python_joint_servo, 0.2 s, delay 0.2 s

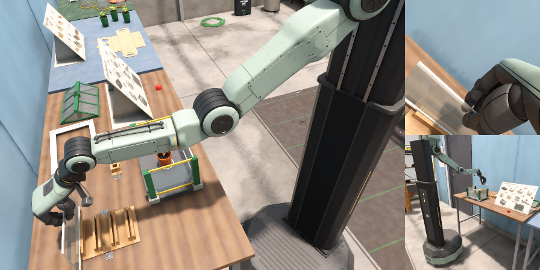R joints 21 47 44 -8 -55 -3, 812 -295 143, -7 -16 -98, 95 -31 -1, 0, tips 19 47 148, 31 65 149, 8 65 150, -13 48 74. Torso joints 755. Base. Camera 743 343 857, -42 -61 -67, -79 61 -6
arm.servo_j([0.363, 0.829, 0.768, -0.141, -0.954, -0.059])
arm.gripper.move(0.000)
arm.move_thumb(0.019, 0.047, 0.148)
arm.move_index(0.031, 0.065, 0.149)
arm.move_middle(0.008, 0.065, 0.150)
arm.move_ring(-0.013, 0.048, 0.074)
torso.move(0.755)
base.move(0.000, 0.000, 0.000)

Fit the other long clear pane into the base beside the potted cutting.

arm.servo_j([0.363, 0.828, 0.899, -0.131, -1.084, -0.080])
arm.move_thumb(0.021, 0.066, 0.141)
arm.move_index(0.029, 0.057, 0.146)
arm.move_middle(0.007, 0.055, 0.145)
arm.move_ring(-0.013, 0.049, 0.070)
